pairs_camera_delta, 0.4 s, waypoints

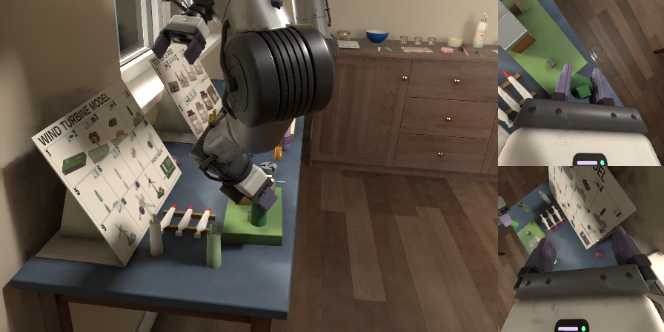R -189 -283 1162, -42 85 -31, -85 -24 47, 94. L 27 62 934, 49 54 69, 61 35 -71, 30. Base. Camera 581, 3 -90 -43

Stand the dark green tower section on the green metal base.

R: position x=+0 y=+0 z=+0 | L: position x=-14 y=-41 z=+54 rotation rx=+0.8 ry=-16.0 rz=-7.4 grip=-9 | base forward=+0 left=+0 turn_left=+0.0
